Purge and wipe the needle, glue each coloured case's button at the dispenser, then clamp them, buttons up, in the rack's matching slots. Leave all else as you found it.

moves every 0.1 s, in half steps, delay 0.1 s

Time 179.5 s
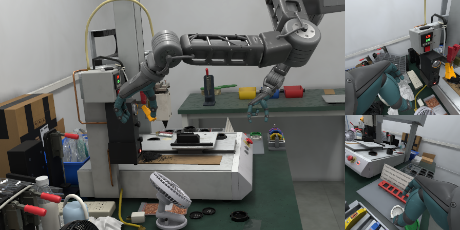C514 R593632734499593464400498499041t515509624i515585626m506543574r490540566e665512755 L474564527505595532599500486060t515491625i521416625m505416625r487415622e582523526

R492562506490528498500
R496562504490522500500
R500548500494516500500
R498526504498508500500
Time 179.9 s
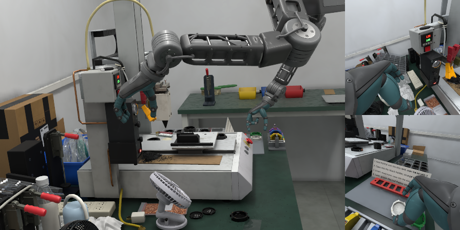C514 R592643735494591459401500515041t515509624i515585626m506543574r490540566e662523748 L474564527505595532599500486060t515491625i521416625m505416625r487415622e582523526

hold
hold
hold
hold
R498510502t500502500
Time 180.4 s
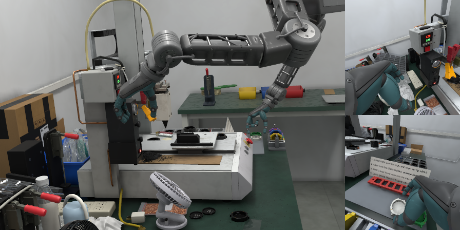C514 R592645735493591459401500516041t515509624i515585626m506543574r490540566e662524747 L474564527505595532599500486060t515491625i521416625m505416625r487415622e582523526

R498518506t501507500i501495500m500500498r500500499
R498526504t500501500i500498500m500500501r500500501
R500528504t500504500i500497500m500500499r499500500
R500524502t500498500i500501500m500500501r500500501
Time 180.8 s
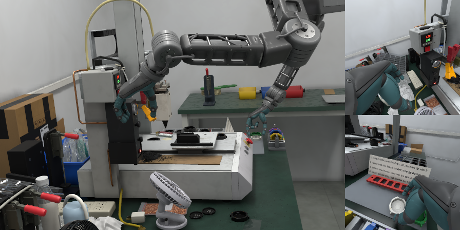C514 R592648736493591458401500516036t515512624i515583626m506543574r490540566e658527744 L474564528505595532599500486060t515491625i521416625m505416625r487415622e582523526

R498514500t500498500
R498506502500500500500
R498502500
hold
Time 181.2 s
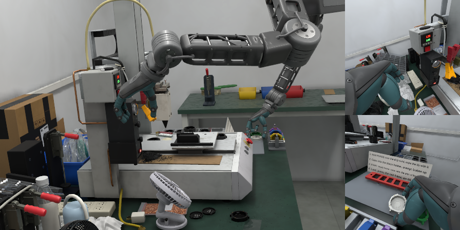C514 R592651736493591458401500516037t515511624i515583626m506543574r490540566e657529743 L474564528505595532599500486060t515491625i521416625m505416625r487415622e582523526

hold
Rt500505500i500496500
hold
Ri500496500
Rt500501500i500498500
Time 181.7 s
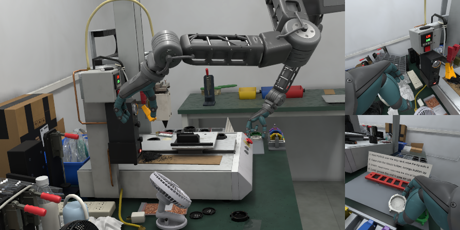C514 R591651736493591458401500516035t515513624i515581626m506543574r490540566e657529743 L474564528505595532599500486060t515491625i521416625m505416625r487415622e582523526

Rt500505499i500494499m500500499r500500499
Rt501510499i501489499m500500497r500500497
R502494500t501511499i501488499
R502482500t501512499i501487499m500500497r500500497
R500462500504500498500m500500497r500500497
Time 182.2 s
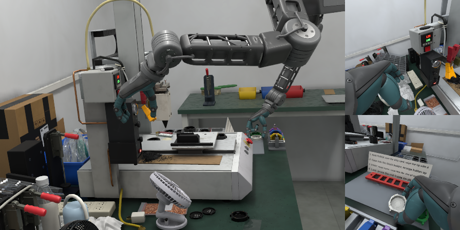C514 R592650736493591458401500516033t515514624i516580625m506544571r490540563e658528744 L474564527505595532599500486060t515491625i521416625m505416625r487415622e582523526

R496440500514502498500m500500497r500500497
R494420498524502496500m500500497r500500497
R494408496532504494500
R488402498536504494500m500500497r500501497
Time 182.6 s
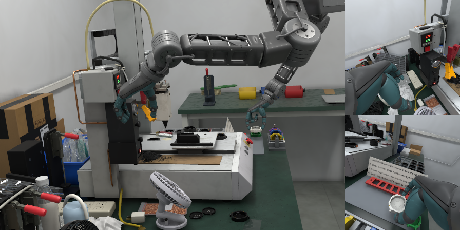C514 R591635736496596473402501518033t515514624i516580625m506544568r490540559e670517750 L474564528505595532599500485060t515491625i521416625m505416625r487415622e582523526

R488402500538504494500
R482408502538504494500m500500497r500501498
R476414504538506492500
R470420508538506492500m500501498r500501499
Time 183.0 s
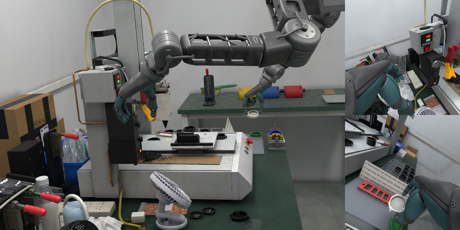C514 R588616738501600499402501522033t515514624i516580625m506544564r490541557e680511751 L474564527505595532599500486060t515491625i521416625m505416625r487415622e582523526

R466424510538504492500
R464428512538504492500
R462430512538504490500
R462430512538506490500
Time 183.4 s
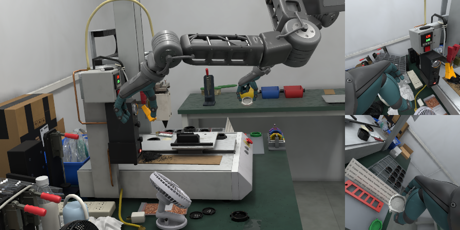C514 R581601741507596526403501525033t515514624i516580625m506545563r490542556e677512752 L474564527505595532599500486060t515491625i521416625m505416625r487415622e582523526

R462432512538506490500
R468442510534504492500
R476456508526504494500e466512500
R488474506516502496500
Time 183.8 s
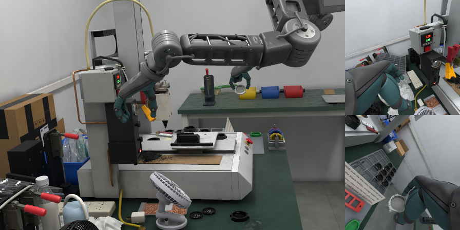C514 R574588744514587546404501528033t515514624i516580625m506545563r490542556e669516752 L474564527505595532599500486060t515491625i521416625m505416625r487415622e582523526

hold
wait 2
R498500500
hold
hold
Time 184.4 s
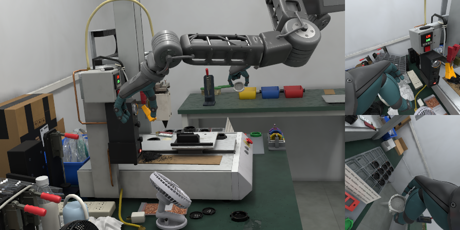C514 R574587745515586549404500528033t515514624i516580625m506545563r490542556e668516752 L474564527505595532599500486060t515491625i521416625m505416625r487415622e582523526

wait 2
B499502501
B495509503
B490520506
B485531510
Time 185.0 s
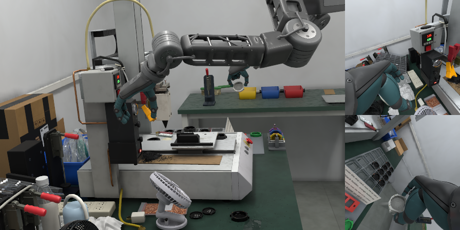C514 R572587741515586549404500528033t515514624i516580625m506545563r490542556e667516749 L475564523505595532599500486060t515491625i521416625m505416625r487415622e582523522

B481541514
B477549516
B474556518
B473561520
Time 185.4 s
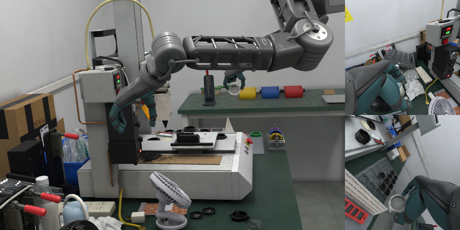C514 R563587718512586550403500523033t515514624i516580625m506545563r490542556e657516730 L475564496503595532600500491060t515491625i521416625m505416625r487415622e583523500

R498500498 B473564521
B473564520
B475563520
B478560519
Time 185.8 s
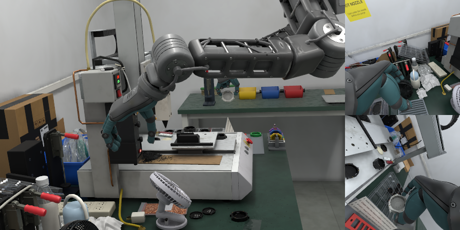C514 R552587686510586550402501518033t515514624i516580625m506545563r490542556e645516704 L477564459501595532600500496060t515491625i521416625m505416625r487415622e584523470

B480554517
B483546515
B488538512
B492528509
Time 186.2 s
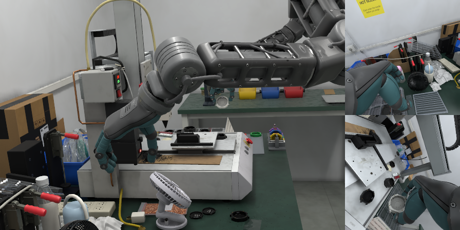C514 R543587662507586551401501513033t515514624i516580625m506545563r490542556e635516684 L479564432500595532600500501060t515491625i521416625m505416625r487415622e585523448

B495516505
hold
hold
hold
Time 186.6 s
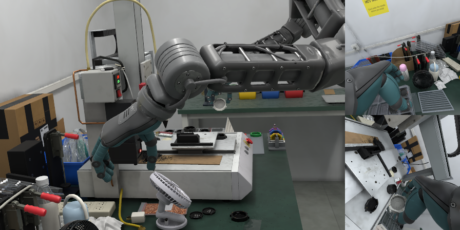C514 R541587658507586551401500512033t515514624i516580625m506545563r490542556e633516680 L479564427500595533600500502060t515491625i521416625m505416625r487415622e586523444

hold
hold
R500500500
hold
hold
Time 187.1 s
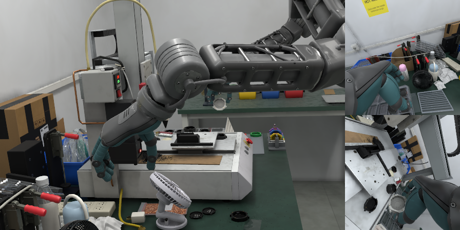C514 R541587658507586551401500512033t515514624i516580625m506545563r490542556e634516680 L479564427500595532600500502060t515491625i521416625m505416625r487415622e586523444

R488504472508500500500
R473508444518502498500
R461514412528504496500
R455516402532504496500
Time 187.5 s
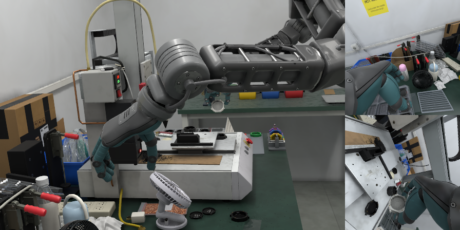C514 R537588649509580560401501514033t515514624i516580625m506545563r490542556e625525673 L479564427500595532600500502060t515491625i521416625m505416625r487415622e586523444

R453516395534504496500e401568403
R453516395536504496500e399554397
R453516395536502496500
R453518397534502496500
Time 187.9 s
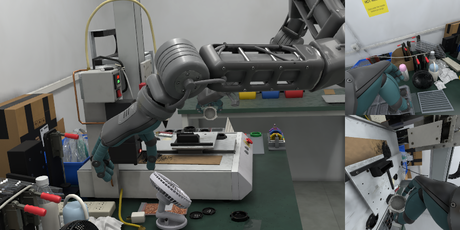C514 R527591628513562577401500516033t515514624i516580625m506545563r490542556e605537652 L479564427500595532600500502060t515491625i521416625m505416625r487415622e586523444

R455522410532502498500
R457526430528502498500
R468526462520502498500
R480522488510502498500
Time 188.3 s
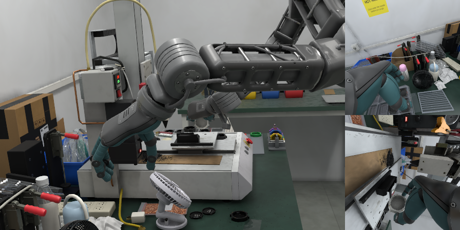C514 R519595614516545588402499518033t515514624i516580625m506545563r490542556e592540630 L479564427500595532600500502060t515491625i521416625m505416625r487415622e586523444

R490512502504500500500
hold
hold
hold
hold
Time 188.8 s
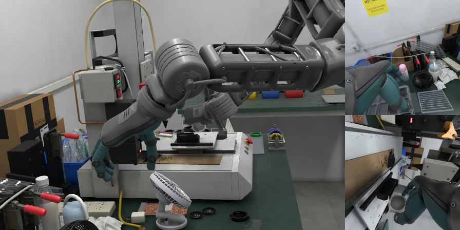C514 R517596614516544589402499518033t515514624i516580625m506545563r490542556e591540629 L479564427500595532600500502060t515491625i521416625m505416625r487415622e586523444

hold
hold
R502502500
hold
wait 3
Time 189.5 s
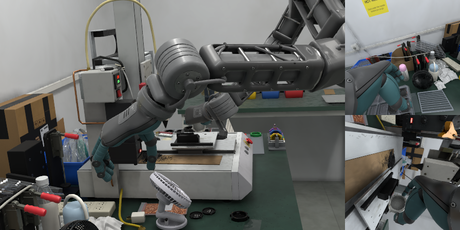C514 R518597614516544588402499518033t515514624i516580625m506545563r490542556e591540629 L479564427500595532600500502060t515491625i521416625m505416625r487415622e586523444

R500506500
R500510502
R500512500
R500508500
R500506496
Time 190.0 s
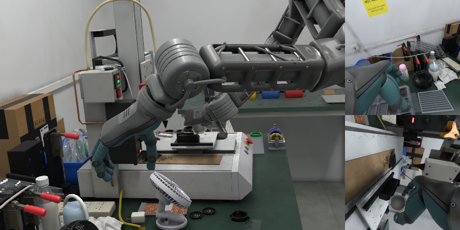C514 R518599614516544588402499518033t515514624i516580625m506545563r490542556e591540628 L479564427500595532600500502060t515491625i521416625m505416625r487415622e586523444

R498502492
R496500490
R492500492
R490500498
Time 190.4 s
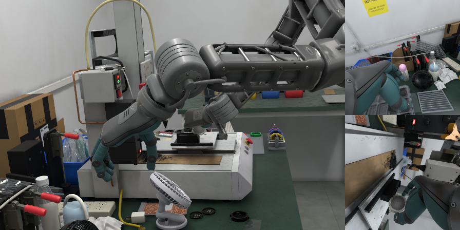C514 R517599612516544588402499518033t515514624i516580625m506545563r490542556e590540626 L479564427500595532600500502060t515491625i521416625m505416625r487415622e586523444

R488500502
R488500502
R488500502
R488500502500500502500
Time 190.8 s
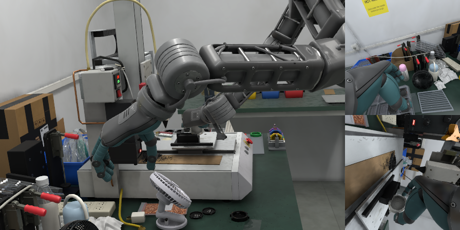C514 R515599613516544588402499518033t515514624i516580625m506545563r490542556e589540625 L479564427500595532600500502060t515491625i521416625m505416625r487415622e586523444

R488500502
R488502502
R488502504
R488502504e488492498
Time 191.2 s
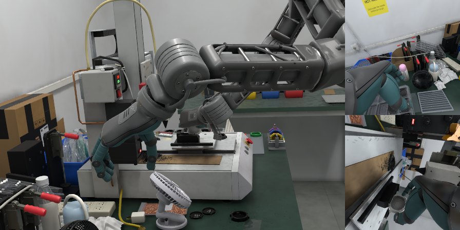C514 R513599613515544589402498518033t515514624i516580625m506545563r490542556e588539624 L479564427500595532600500502060t515491625i521416625m505416625r487415622e586523444

R488502502e486492498
R488502502e490496496
R490504502
R490504504
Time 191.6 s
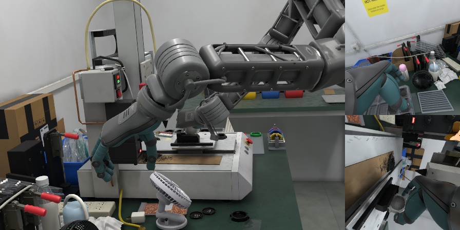C514 R510600614515544589402498518033t515514624i516580625m506545563r490542556e586538623 L479564427500595532600500502060t515491625i521416625m505416625r487415622e586523444

R488504504
R488504504
R490506504
R492508502
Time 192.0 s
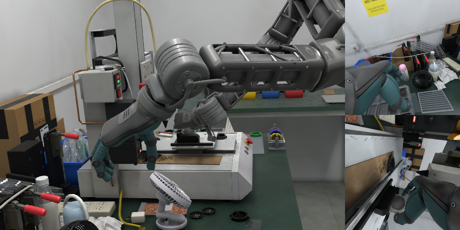C514 R508601615516544588402498518033t515514624i516580625m506545563r490542556e585538622 L479564427500595532600500502060t515491625i521416625m505416625r487415622e586523444

R494510500
R498512500
R500512502
R502510500
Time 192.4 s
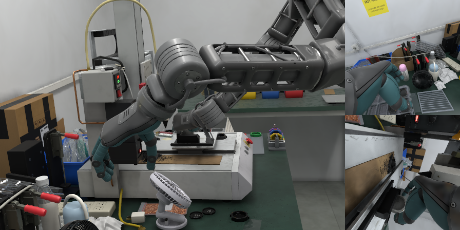C514 R507603615515544589402498518033t515514624i516580625m506545563r490542556e584537620 L479564427500595532600500502060t515491625i521416625m505416625r487415622e586523444

R502508500
hold
R500500500
hold
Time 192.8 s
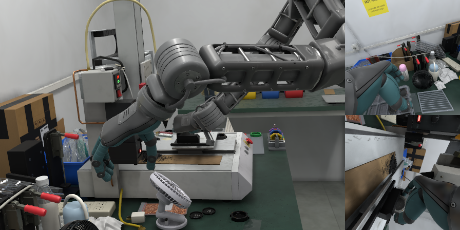C514 R507604615515544589402497518034t515514624i515580625m506545563r490542556e584538620 L479564427500595532600500502060t515491625i521416625m505416625r487415622e586523444

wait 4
Rt500512499i501489499r499501499
Rt500506500i500495500
Rt500499500i500501500r500499500
Rt500498500i500502500r501499501
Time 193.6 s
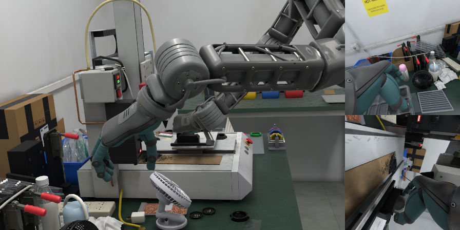C514 R507604615515544588402498518034t515513625i515580626m506545563r489543556e584538620 L479564427500595532600500502060t515491625i521416625m505416625r487415622e586523444

Rt500496500i500504500
Rt500495500i500505500m500499503r500499503
Ri500505500m500500506r500499505
Rt500498500i501504500m500500506r500498506
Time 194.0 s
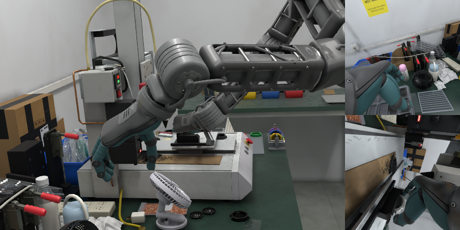C514 R507604615515544588402498518041t515509625i515585626m506544565r490541558e584538620 L479564427500595532600500502060t515491625i521416625m505416625r487415622e586523444

Ri501503500m500500506r500499506
R504496500m500499505
R508488496r500500503
R520482494i500499500m500500502
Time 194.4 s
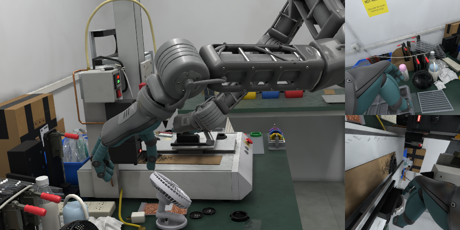C514 R508603615515544588402498518043t515507624i515588626m506543573r490540565e585538621 L479564427500595532600500502060t515491625i521416625m505416625r487415622e586523444

R534476492m500500501
R550476493496500502500
R560480497492498506500i500499500
R564490503484496512500
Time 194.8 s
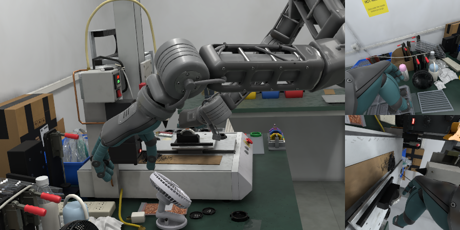C514 R515599613514546588402497518042t515508624i515587626m506543574r490540566e591540629 L479564427500595533600500502060t515491625i521416625m505416625r487415622e586523444

R566500509476494516500
R568506515470494520500
R568508517470494520500e571498573
R568510515470494520500
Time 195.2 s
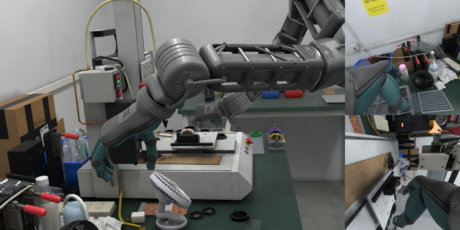C514 R528599615504562578402487515042t515508624i515586626m506543574r490540566e606542643 L479564427500595533600500502060t515491625i521416625m505416625r487415622e586523444

R566510517470494520500
R570514519470494522500
R572518521470494522500
R578526523470492520500
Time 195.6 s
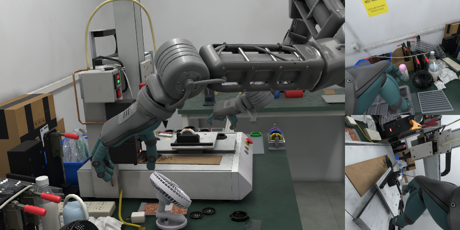C514 R542602618490577564404475514042t515508624i515586626m506543574r490540566e622539656 L479564427500595533600500502060t515491625i521416625m505416625r487415622e586523444

R580532525472492520500e571466555
R586538529472494520500
R590546531472494518500
R594552533474494518500
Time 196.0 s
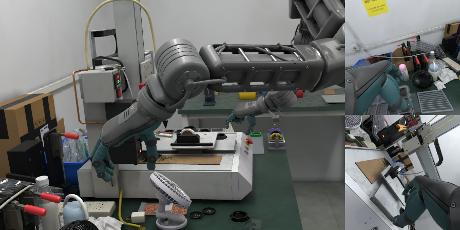C514 R558609622475585546408465515042t515508624i515586626m506543574r490540566e637531666 L479564427500595533600500502060t515491625i521416625m505416625r487415622e586523444

R594554535474494518500
R586554533474494518500
R572556533474494518500e524482512
R542558530474494518500e504498502
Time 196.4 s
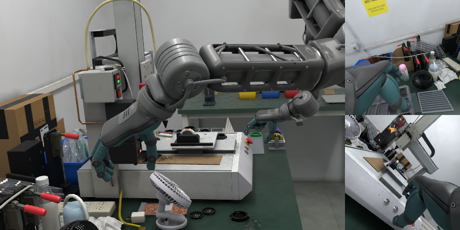C514 R576620628462588529412456518042t515508624i515586626m506543574r490540566e646526670 L479564427500595533600500502060t515491625i521416625m505416625r487415622e586523444

R506560528472494518500e488510492
R486552522476496514500e482516486
R482536516484496510500e482516488
R488520508490498506500
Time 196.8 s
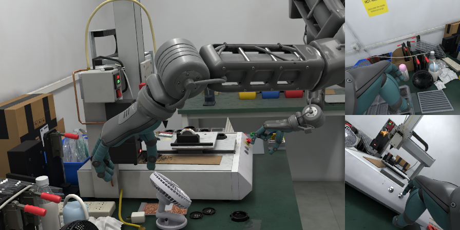C514 R578631633451586512417449523042t515508624i515586626m506543574r490540566e643529668 L479564427500595532600500502060t515491625i521416625m505416625r487415622e586523444

hold
hold
R500500500
hold
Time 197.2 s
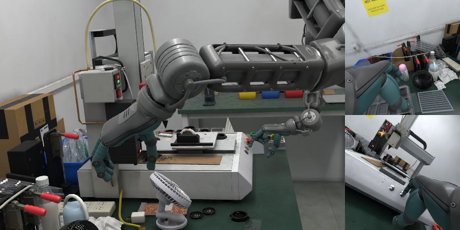C514 R577633633449585509418448524042t515508624i515586626m506543574r490540566e642529667 L479564427500595532600500502060t515491625i521416625m505416625r487415622e586523444

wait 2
R498502500
R496506500500500502500
R494508500
R492508500
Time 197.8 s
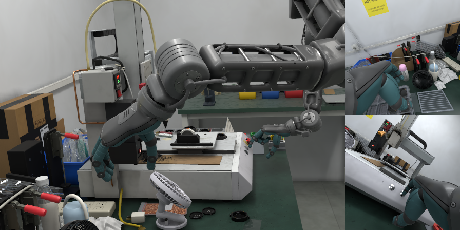C514 R576634633448585510418448524042t515508624i515586626m506543574r490540566e642530666 L479564427500595532600500502060t515491625i521416625m505416625r487415622e586523444

R492506502
R492506504
R492506502i499500500
R500500500
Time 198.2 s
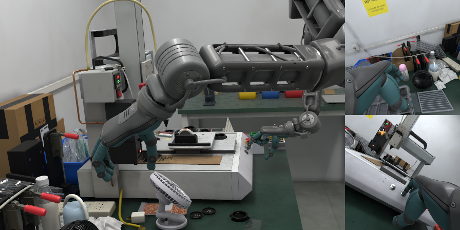C514 R575635634448585509418447524042t515508624i516586625m506543574r490540566e641531666 L479564427500595532600500502060t515491625i521416625m505416625r487415622e586523444

hold
hold
hold
hold
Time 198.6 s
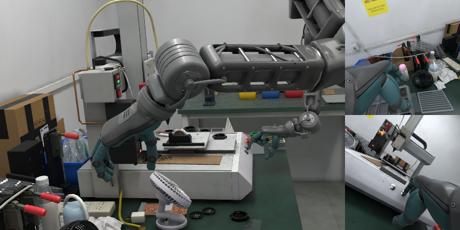C514 R575635634448585510418447524042t515508624i515586625m506543574r490540566e641531666 L479564427500595532600500502060t515491625i521416625m505416625r487415622e586523444

hold
R510490500
R520478498
R528456498
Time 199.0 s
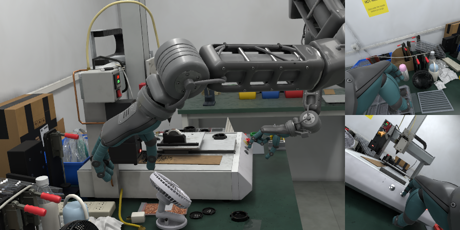C514 R577632633448585510418448524042t515508624i515586626m506543574r490540566e643529667 L479564427500595532600500502060t515491625i521416625m505416625r487415622e586523444

R526444496
R516456498
hold
hold
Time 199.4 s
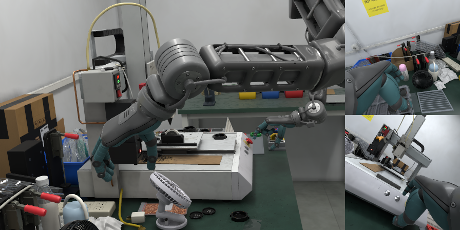C514 R581624633449585510418448524042t515508624i515586626m506543574r490540566e647524671 L479564427500595533600500502060t515491625i521416625m505416625r487415622e586523444

hold
hold
hold
hold
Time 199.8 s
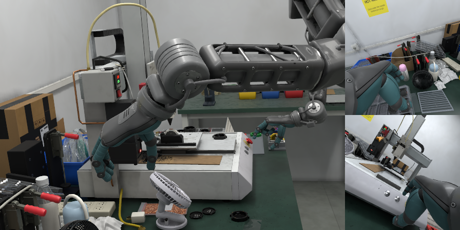C514 R580624633448585510418448524042t515508624i515586626m506543574r490540566e647524671 L479564427500595532600500502060t515491625i521416625m505416625r487415622e586523444

hold
hold
hold
hold
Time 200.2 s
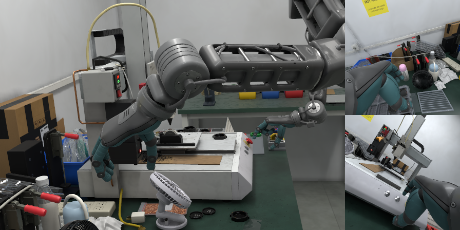C514 R580625633448585510418448524042t515508624i515586626m506543574r490540566e647524671 L479564427500595532600500502060t515491625i521416625m505416625r487415622e586523444

hold
hold
hold
hold
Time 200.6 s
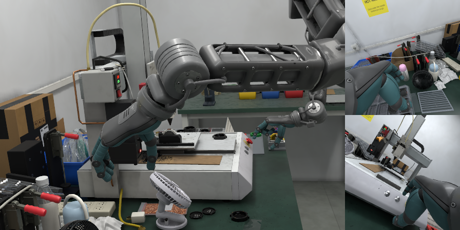C514 R580625633448585510418448524042t515508624i515586626m506543574r490540566e647524671 L479564427500595532600500502060t515491625i521416625m505416625r487415622e586523444

hold
hold
hold
R496486498504492498500t500505500i500495500
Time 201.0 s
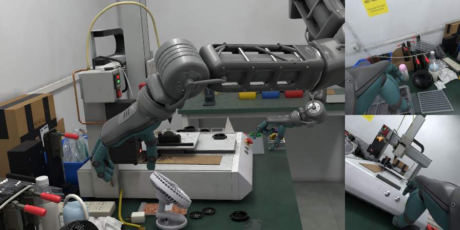C514 R580625633448585510418448524042t515508624i515586626m506543574r490540566e647524671 L479564427500595532600500502060t515491625i521416625m505416625r487415622e586523444

R492470494508482496500t500511500i500489500
R488456494510472496500i500489500
R486450492512466496500t500510500i500488500
R482448490512464494500t500509500
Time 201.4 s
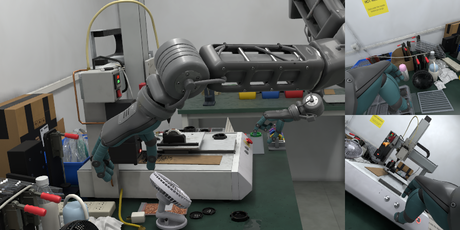C514 R578617631450586507414449506025t515518625i515574626m506543574r490540566e648517677 L479564427500595533600500502060t515491625i521416625m505416625r487415622e586523444

R478448490512464494500t500509500i500494500
R472452488512464494500t500500499
R464456488514462494500t500504499i501491499m500500499r500500499
R454460486514462494500t500501500i500497500m500500501r499500500
